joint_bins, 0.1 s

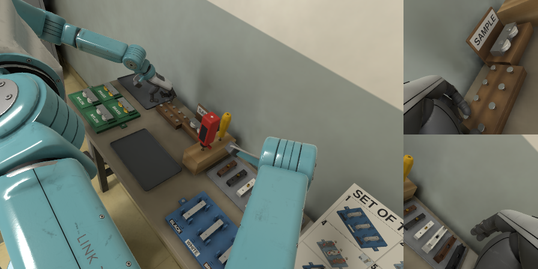R joints 118 100 -114 124 69 -57 29, 405 -440 264, 0 0 -100, 100 0 0, 96, tips 15 -12 123, 21 106 124, 4 106 125. L joints 51 33 -69 86 35 -49 32, 542 134 45, 0 0 -100, -91 42 0, 14, tips 17 -26 106, 17 -67 108, 6 -44 74. Torso joints 338. Base. Camera 42 -502 706, 56 44 -71, 73 -66 17

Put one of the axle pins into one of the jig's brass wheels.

128 128 128 128 128 128 128 255 128 128 128 128 128 128 128 128 128 126 127 128 125 126 131 128 30 128 126 128 128 130 128 128 128 128 128 128 128 128
